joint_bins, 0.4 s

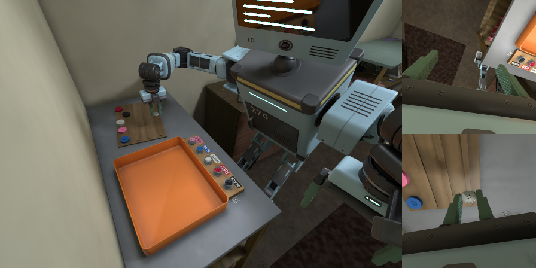R joints 109 78 -73 114 -90 97 -45, 433 -420 103, 0 -1 -100, -99 16 0, 26. L joints 0 125 48 100 -59 96 -146, 460 363 300, 0 1 -100, 0 -100 -1, 110. Torso joints 359. Base. Camera 748 319 628, -48 -59 -65, -78 62 3

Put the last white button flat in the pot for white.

126 93 133 162 128 135 195 50 128 128 128 128 128 128 128 255 128 128 128 128
